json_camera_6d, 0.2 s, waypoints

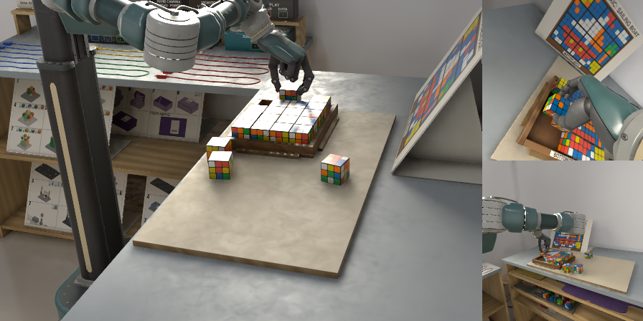R 114 -170 1565, 5 89 46, 94 11 -31, 38, tips 14 20 124, 23 73 125, 6 73 125, -10 43 56, -22 41 51. Base. Camera 657, -6 -89 -46
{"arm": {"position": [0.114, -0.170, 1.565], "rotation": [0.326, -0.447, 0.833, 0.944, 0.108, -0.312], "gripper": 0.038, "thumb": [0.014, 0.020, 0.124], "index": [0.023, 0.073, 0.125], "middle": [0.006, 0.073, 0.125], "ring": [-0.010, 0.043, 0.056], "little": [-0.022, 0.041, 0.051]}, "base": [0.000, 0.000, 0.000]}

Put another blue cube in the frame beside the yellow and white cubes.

{"arm": {"position": [0.114, -0.162, 1.570], "rotation": [0.326, -0.447, 0.833, 0.944, 0.107, -0.312], "gripper": 0.023, "thumb": [0.014, 0.031, 0.122], "index": [0.023, 0.067, 0.124], "middle": [0.006, 0.066, 0.124], "ring": [-0.011, 0.042, 0.056], "little": [-0.021, 0.041, 0.051]}, "base": [0.000, 0.000, 0.000]}
